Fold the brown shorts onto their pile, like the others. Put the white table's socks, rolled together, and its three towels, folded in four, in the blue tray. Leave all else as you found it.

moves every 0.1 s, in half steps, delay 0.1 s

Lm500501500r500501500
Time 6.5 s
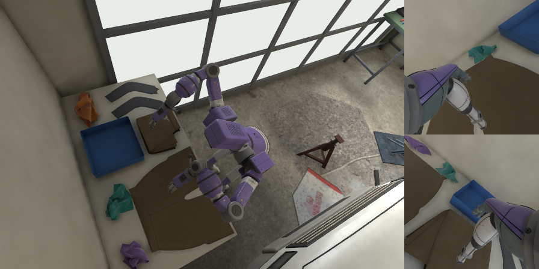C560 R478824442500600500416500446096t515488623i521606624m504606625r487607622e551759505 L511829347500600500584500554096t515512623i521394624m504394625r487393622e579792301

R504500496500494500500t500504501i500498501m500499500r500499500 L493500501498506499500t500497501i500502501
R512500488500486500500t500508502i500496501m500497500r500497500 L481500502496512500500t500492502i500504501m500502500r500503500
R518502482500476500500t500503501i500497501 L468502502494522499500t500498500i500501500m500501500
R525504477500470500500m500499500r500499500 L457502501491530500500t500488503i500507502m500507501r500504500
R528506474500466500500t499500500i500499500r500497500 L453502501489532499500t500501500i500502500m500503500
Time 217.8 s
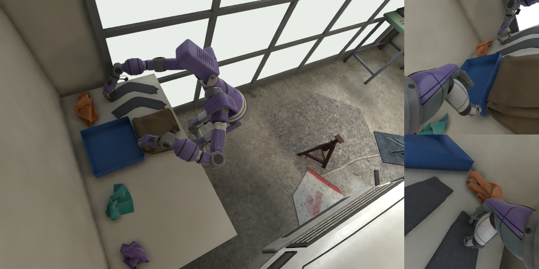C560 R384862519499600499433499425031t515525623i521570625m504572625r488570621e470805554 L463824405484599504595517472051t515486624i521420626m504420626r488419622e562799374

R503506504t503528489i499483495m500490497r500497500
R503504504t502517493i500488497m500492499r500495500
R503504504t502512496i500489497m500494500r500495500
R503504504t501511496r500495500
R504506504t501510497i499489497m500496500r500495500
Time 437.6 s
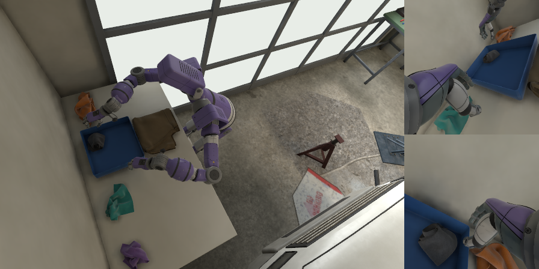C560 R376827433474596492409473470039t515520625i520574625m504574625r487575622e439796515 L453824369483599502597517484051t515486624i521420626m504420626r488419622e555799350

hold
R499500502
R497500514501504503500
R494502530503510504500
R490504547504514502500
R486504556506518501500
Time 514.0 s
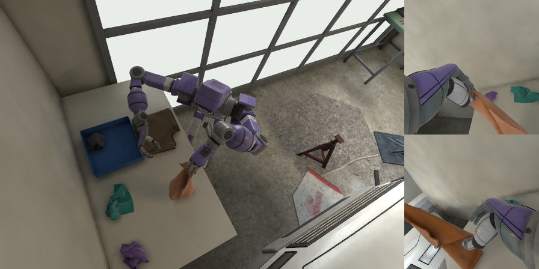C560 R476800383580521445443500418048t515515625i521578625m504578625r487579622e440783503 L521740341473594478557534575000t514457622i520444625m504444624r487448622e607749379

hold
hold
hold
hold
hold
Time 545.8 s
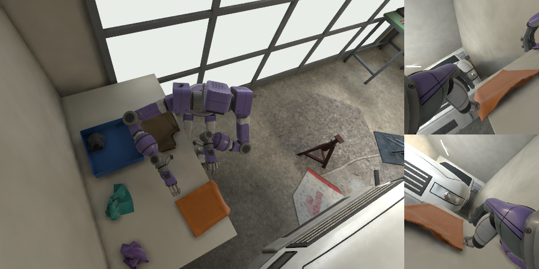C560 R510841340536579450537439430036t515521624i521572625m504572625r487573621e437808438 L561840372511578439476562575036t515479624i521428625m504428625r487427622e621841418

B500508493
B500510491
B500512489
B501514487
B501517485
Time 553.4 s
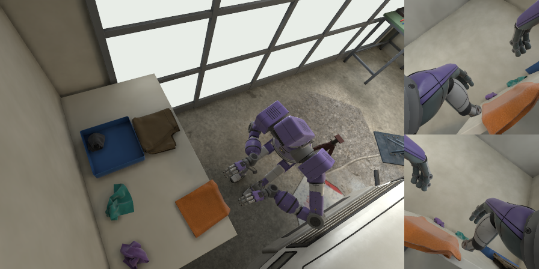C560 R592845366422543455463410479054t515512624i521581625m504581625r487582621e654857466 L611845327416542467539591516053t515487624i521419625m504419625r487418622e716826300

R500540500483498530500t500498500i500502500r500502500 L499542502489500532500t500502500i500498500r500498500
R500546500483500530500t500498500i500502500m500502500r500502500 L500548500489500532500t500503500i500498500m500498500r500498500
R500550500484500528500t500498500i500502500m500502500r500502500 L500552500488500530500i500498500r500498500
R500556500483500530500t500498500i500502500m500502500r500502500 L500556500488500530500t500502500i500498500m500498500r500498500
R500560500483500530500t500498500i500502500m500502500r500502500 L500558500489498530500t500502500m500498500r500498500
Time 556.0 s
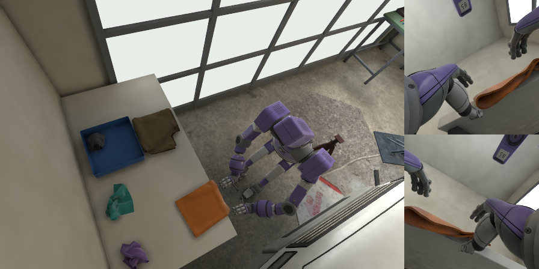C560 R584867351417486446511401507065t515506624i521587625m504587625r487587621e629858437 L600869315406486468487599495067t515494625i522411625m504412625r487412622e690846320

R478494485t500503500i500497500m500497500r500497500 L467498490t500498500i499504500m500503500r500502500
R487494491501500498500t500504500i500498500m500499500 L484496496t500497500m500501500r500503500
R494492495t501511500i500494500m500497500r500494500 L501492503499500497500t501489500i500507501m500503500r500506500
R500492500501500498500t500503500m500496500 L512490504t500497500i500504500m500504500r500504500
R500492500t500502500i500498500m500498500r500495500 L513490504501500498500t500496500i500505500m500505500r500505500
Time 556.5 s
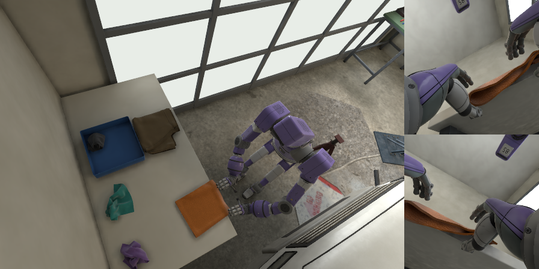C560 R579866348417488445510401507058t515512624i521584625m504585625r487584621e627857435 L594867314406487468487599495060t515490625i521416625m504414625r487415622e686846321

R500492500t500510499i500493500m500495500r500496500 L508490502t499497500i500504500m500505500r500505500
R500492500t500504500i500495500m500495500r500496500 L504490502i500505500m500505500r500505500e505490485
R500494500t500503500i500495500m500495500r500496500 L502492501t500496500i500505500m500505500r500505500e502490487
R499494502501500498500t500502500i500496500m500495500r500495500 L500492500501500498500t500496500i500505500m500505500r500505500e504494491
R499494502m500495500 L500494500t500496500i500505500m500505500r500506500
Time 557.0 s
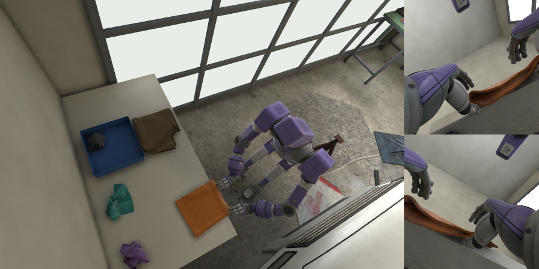C560 R579864348417488446510401507043t515519624i521576625m504578625r487577621e626858437 L596865314406488468488599496046t515484625i521424625m504422625r487423622e689844318

R500494500t500505499i500497499m500498499r500495500 L500494500t500494500i500505500m500505500r500506500
R501494498t501513498i500492499m500496499r500495500 L500494500i500505500m500505500r500506500
R500496500499500502500t500502500i500496500m500495500 L500494500501502498500t500493500i500505500m500505500r500506500
R500496500t499500501m500496501 L500494500i500505500m500505500r500506500
R500494500t499499501i500499500m500496500r500498500 L498496499499500497500t500493500i500505500m500507500r500506500
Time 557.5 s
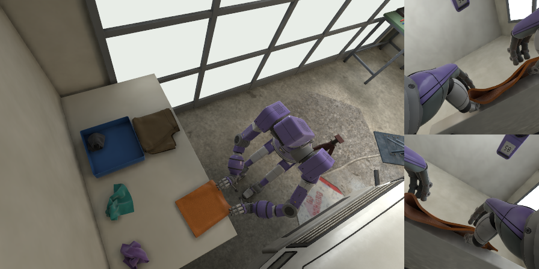C560 R579862348417489446509401506026t516528623i521567625m504571625r487569621e626858438 L596863314406489468490599497030t515477625i521432625m504430625r487433622e690843316

Rt500502500i500499500m500499500r500496500 Li500505500r500506500
R498496499t501510498i500494499m500498499r500495500 L498500499500500500500t500495500i500505500m500505500r500506500
R498496499t500502500i500498500m500497500r500498500 Lt500495500i500505500m500505500r500505500
R498496499t500504499i500499500m500498500r500498500 L498502499499500502500t500495500i500506500m500505500r500506500
R500498500t499498501i500501501r500501500 Lt500494500i500506500m500505500r500506500
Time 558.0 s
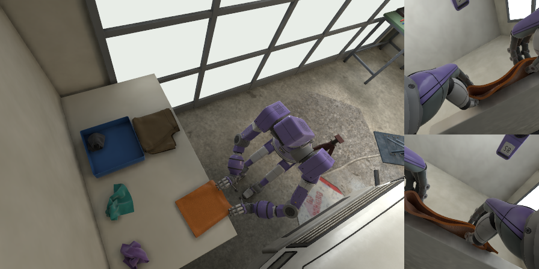C560 R579861348417488446510401507018t516532623i521564624m504567625r487564621e626857438 L596863314406490468491599496013t515468625i521440626m504439625r487442622e691843315

R498498499t500501500r500498500 Lt500494500i500506500m500505500r500506499
Rt501510497i500494498m500497499r500497500 Lt500494500i500506500m500505500r500506499
Rt500501500i500499500m500499500r500499500 Lt500493499i500507499m500506500r500505500
Rt500506499i500496499m500498500r500498500 Lt500491499i500508498m500506500
Rt499493502i500502501m500500501r500503500 Lt500494498i500505498m500507499
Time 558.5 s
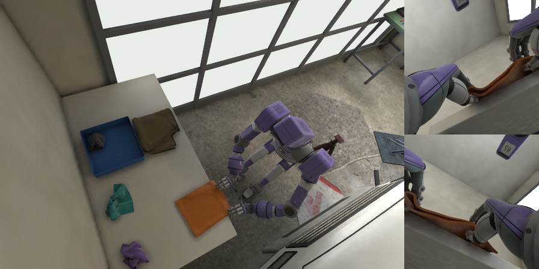C560 R579860348417488446510401507011t516536622i521561624m504564624r487562621e626857438 L596863314406489468490599496003t515464626i521446627m504446626r487451622e690843316

Ri500502501 Lt501487496i499509497m501504498
Lt502476492i498514495m501507496
Lt503467486i498518492m501509494
Lt503466486i498519492
hold
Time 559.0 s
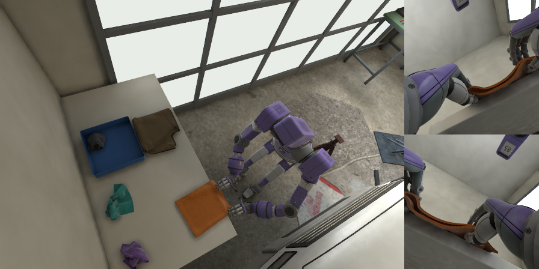C560 R579860348417488446510401507019t515530624i521564626m504564625r487565622e626857438 L596863314406489468490599496001t515464626i521448626m503449626r487453622e690843316

hold
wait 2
R498494499 L498496499
R495488497r500499500 L496492498
R490484497 L495486497
R487480498500498500500t500501500m500499500 L494482499
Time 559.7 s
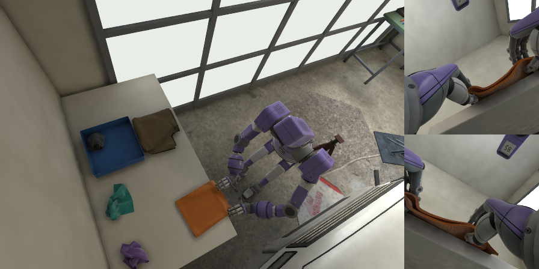C560 R578859347417488446510401507019t515529624i521564626m504564625r487564622e625857438 L595862314406489468490599496000t515464626i522449626m503449626r487453622e690843315

R487478500 L495480497
R486478502 L495480497
R486482506 L496482496
R484484510i500499500r500499500 L495486497
R484490514 L496488498
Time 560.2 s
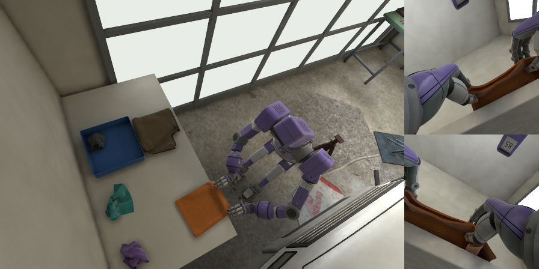C560 R574854348417488445509401507018t515530624i521564626m504563625r487564621e623857441 L594857313406489468490599496000t515464626i522449626m503449626r487453622e691841313

R482492518 L498490499
R484496519t500501500m500499500
R486498520501500498500t501500500i500499500r500499500 L500496500
R489500522t500504499i500496499m500498499r500494500
R489500522503500499500t500501500i500499500m500499500r501500500 L500498500
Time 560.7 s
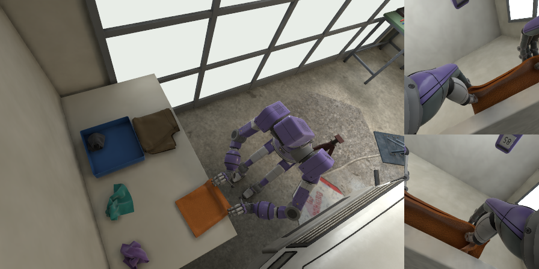C560 R570852353417489445509401506017t516531624i521562626m504562625r487562621e620856446 L593855313406489468490599496000t515464626i522449626m503449626r487453622e691840312

R491502518r500502500
R494502513501500498500r500503500
Ri500501500
Rt499500500
hold
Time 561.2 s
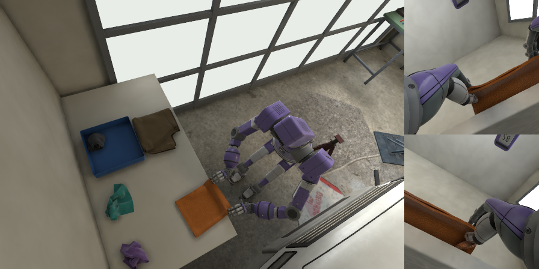C560 R569853356417491445508400505015t516531624i521562625m504562625r487563622e620855450 L593855313406489468490599496000t515464626i522449626m503449626r487453622e692840312

hold
Rt499502500i500498500m500499500r500498500
R498500499t500505499i500497499m500498499r500494500
R496502498t500502500i500498500m500498500r500498500
R496504498t500504499i500498500m500499500r500495500
R496504498t501512496i499493498m500497499
R496504498t502522491i499487495m500494497r500496500
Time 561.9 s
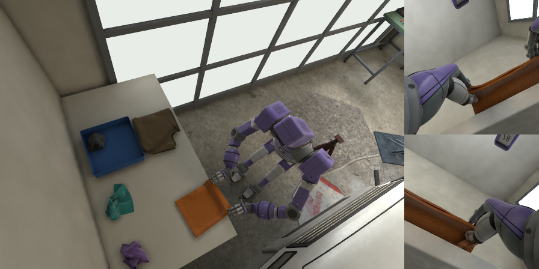C560 R568853356417491445508400505009t516536624i521559625m504560625r487557622e619855449 L593855313406489468490599496000t515464626i522449626m503449626r487453622e691840312

Rt502521491i499488495m500493497
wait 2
Rt502520492i500488496r500499500
R498500499
Ri500487495m501494498
Rt502521491m501493498r500499500
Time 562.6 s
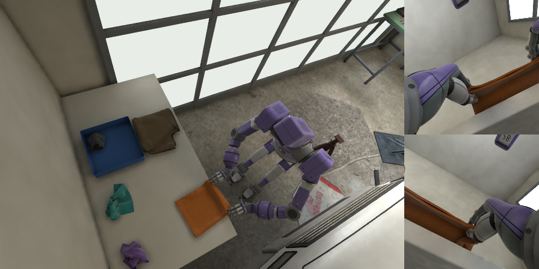C560 R568854355417491445508400505003t516540623i521557625m504557624r487554622e619855448 L593855313406489468490599496000t515464626i522449626m503449626r487453622e691840312

R500502500i499486495
Rr500499500
Rr500499500
Rt502522491m500493497r500499500
hold
Ri499486494r500499500
Rm500492497
R496490498501500498500t502523490i499485494 L496492498501500498500
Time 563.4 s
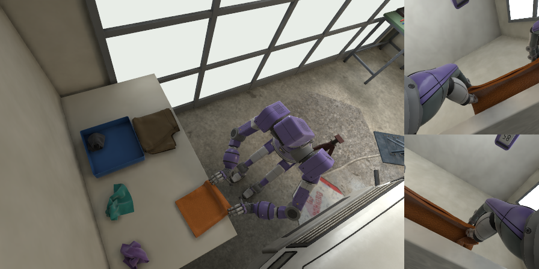C560 R568854355417491445508400505002t516539623i521557625m504557625r487552622e619855448 L593855313406489468490599496000t515464626i522449626m503449626r487453622e691840312

R492476494504498496500 L489478495503498495500
R486460493507498490500 L480462490505498489500
R480448490509498487500r500499500 L477450488506498483500
R478440489510498485500 L475442488507496481500
R478436489510496485500e500498518 L475438488507496481500
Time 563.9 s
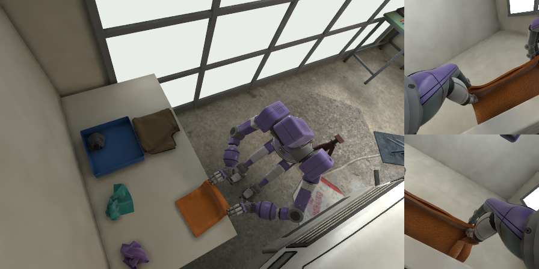C560 R565847353418499443501400501002t516539623i522557625m503556625r487551622e618854452 L590849311406497466497600499000t515464626i522449626m503449626r487453622e694836307

R481436488512496484500e503500513 L477440488507498481500
R481438488512496484500 L480442490507498481500
R481436488512496486500 L482440491507496481500e509464473
R480436490512496484500 L486438493507494481500
R480432490513496482500 L487436491508494479500
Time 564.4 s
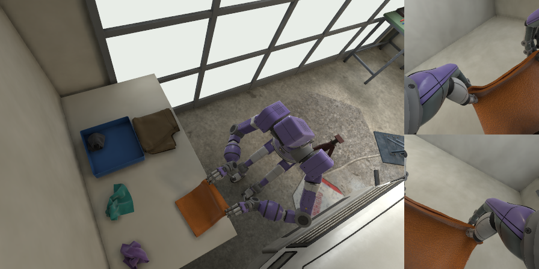C560 R559831350420516442487401490002t516539624i522556625m503556625r487551622e618854454 L584834308408516464515599506000t515464626i522449626m503449626r487453622e698828300

R481434488512496484500e469488482 L487440491510494480500
R479434488512496484500e440472486 L487438491510494480500
R477436488513496482500 L486440493510494480500
R481438488514496480500 L487438494510494480500
R483438489516496481500 L489438495511494478500e478454480
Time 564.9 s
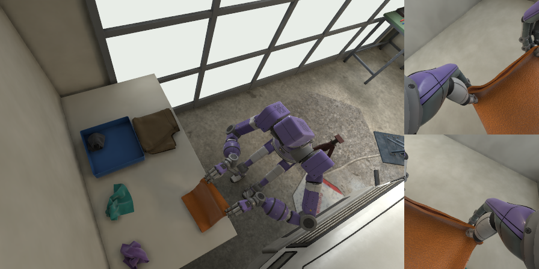C560 R554814347426535442473406478002t516538624i522556625m503555625r487550622e608849450 L580818306415535461531594516000t515465626i522449626m503449625r487453622e697819295

R485436490516496481500 L492436494511492478500e474446480
R486432493516496481500 L493434496509492478500e470444483
R492432494516496481500 L495436497511494478500e471446486
R496432496515496483500 L496436498511496478500
R496430498513498482500 L498434499511498478500
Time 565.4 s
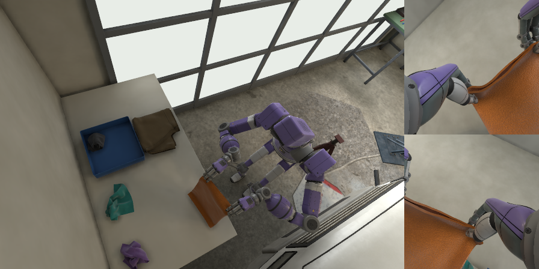C560 R551798345436554446459416465002t516538624i522556625m503555625r487550622e590834443 L579803305426554460547584526000t515465626i521450626m503450625r487453622e690806291

R500432500513498482500t502525489e458432464 L499434502510498480500
R502432501512500484500e460430463 L502434501512500481500
R504432502514500485500 L504434502511500483500
R505432503514500485500 L504434504510500480500
R505432503514500485500 L504432504510500480500e477438502
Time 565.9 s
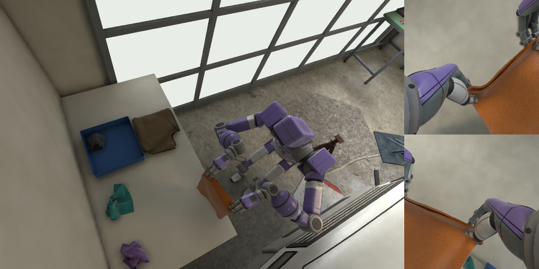C560 R551781345445569453448428455002t516538624i522555625m503555624r487550622e579817433 L579786305437569465560572534000t515465626i521450626m503450625r487453622e685792289

R505442503512500486500 L504442504510500485500e483446503
R505456503508500488500 L504458504507500490500
R504476502505500494500 L504478502504500493500
R502490501 L500490500
hold
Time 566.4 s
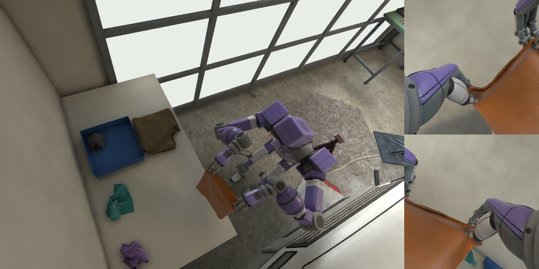C560 R553769346453579459441438449002t516538624i522555625m503555624r487550622e575803425 L580774306446578470568562538000t515465626i521450626m503450625r487453622e680781289

L500500500
hold
hold
hold
hold
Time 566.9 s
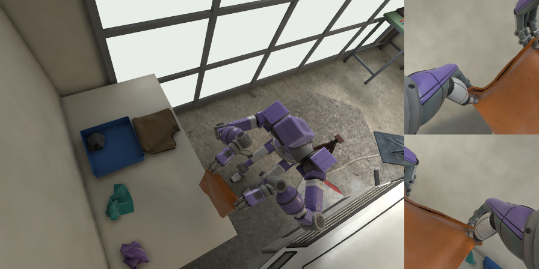C560 R553768346453579460441438448002t516538624i522555625m503555624r487550622e575803425 L580773306446579470569562538000t515465626i521450626m503450625r487453622e680781289

hold
B501498500
B503495499
B504492499
B505489498
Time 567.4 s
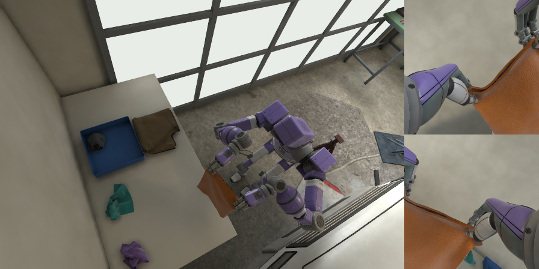C560 R552768346453579460441438448002t516538624i522555625m503555624r487550622e574803425 L580773307446579470569562538000t515465626i521450626m503450625r487453622e679781290

B506486498
B507484498
B509482497
B510480497
B511477496
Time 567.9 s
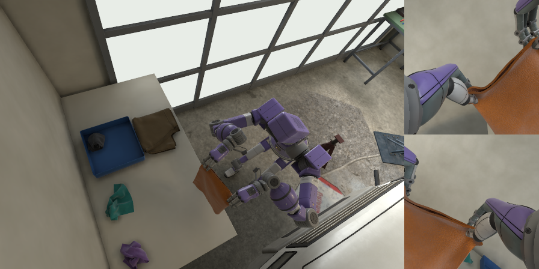C560 R543768352453579460440438449002t516538624i522555625m503555624r487550622e565803432 L571773312446579471569562538000t515465626i521450626m503450625r487453622e669781295

B512475496
B513473496
B514471496
B515469495
B516467495
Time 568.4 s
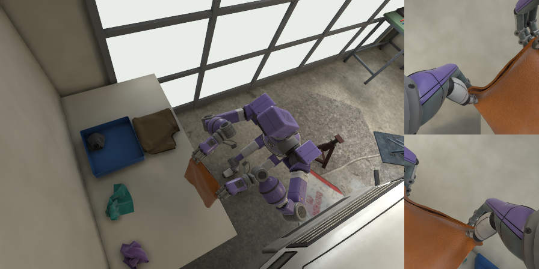C560 R531768361452579461439438450002t516538624i522555625m503555624r487550622e555803439 L558773321445579471569562537000t515465626i521450626m503450625r487453622e657781301

B516465495
B517464495
B518462494
B519461494
B519461494
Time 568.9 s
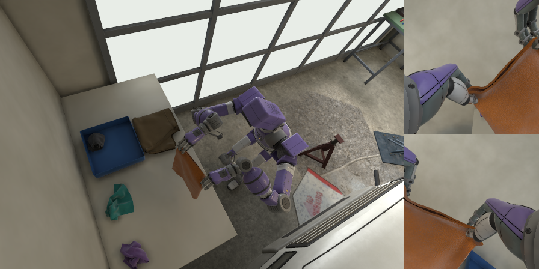C560 R510768376451579462438438451002t516538624i522555625m503555624r487550622e534803455 L536773335445579472570562535000t515465626i521450626m503450625r487453622e632781315

B519460494
B519460493
B519458493
B520458493
B520458494
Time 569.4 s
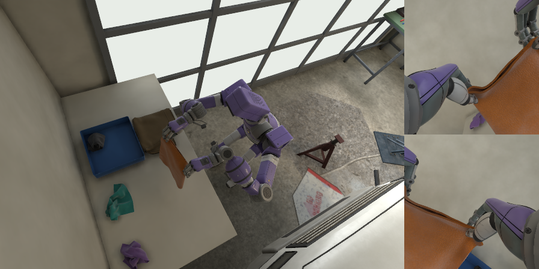C560 R491768390451579463437438452002t516538624i522555625m503555624r487550622e518803467 L516773348444579474571562534000t515465626i521450626m503450625r487453622e614781325

B520458494
B520458494
B520459494
B520459493
B519460493
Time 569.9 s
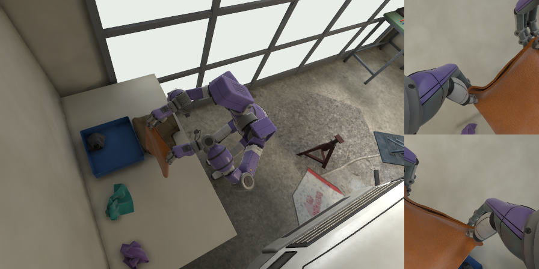C560 R467768408450579464436438454002t516538624i522555625m503555624r487550622e495803486 L491773366443579475572562532000t515465626i521450626m503450625r487453622e587781342

B518461494
B518462495
B517463495
B517465494
B516466494
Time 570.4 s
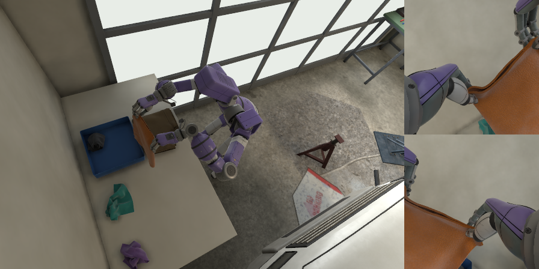C560 R449769422449579465435438455002t516538624i522555625m503555624r487550622e481803498 L473773380443579476572562531000t515465626i521450626m503450625r487453622e570781352

B515468495
B514470496
B514472496
B513474496
B512476496
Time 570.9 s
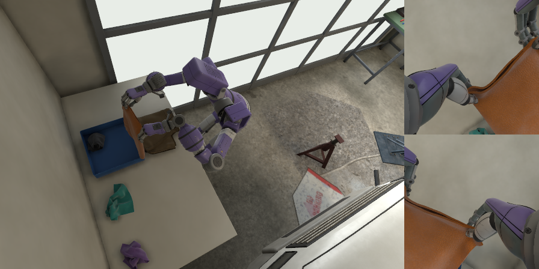C560 R434768436448579466434438456002t516538624i522555625m503555624r487550622e466803511 L456773393443579477573562529000t515465626i521450626m503450625r487453622e553781363

B510478497
B509480497
B508483497
B507486498
B506489498
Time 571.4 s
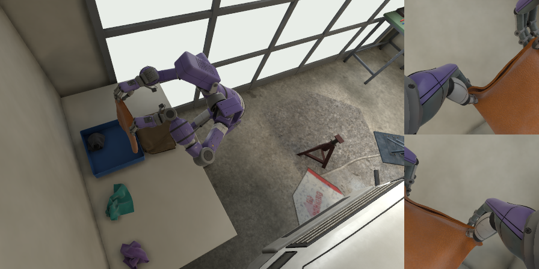C560 R423769445448579467434438457002t516538624i522555625m503555624r487550622e457803520 L445773402442579478573562528000t515465626i522450626m503450625r487453622e542781371

B504491499
B503493499
hold
hold
hold
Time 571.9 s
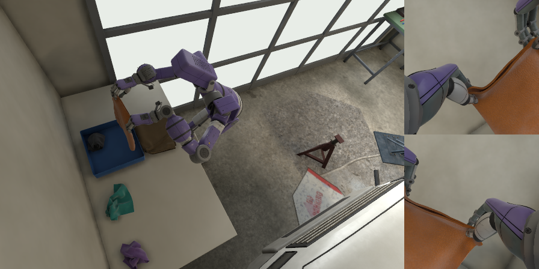C560 R419769449448579467434438458002t516538624i522555625m503555624r487550622e453803523 L441773405442579478573562528000t515465626i522450626m503450625r487453622e537781374

hold
hold
hold
hold
hold
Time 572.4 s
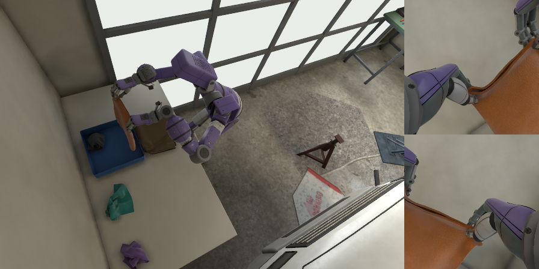C560 R419769448448579467434438458002t516538624i522555625m503555624r487550622e453803523 L441773405442579478573562528000t515465626i522450626m503450625r487453622e537781374

hold
hold
hold
hold
hold
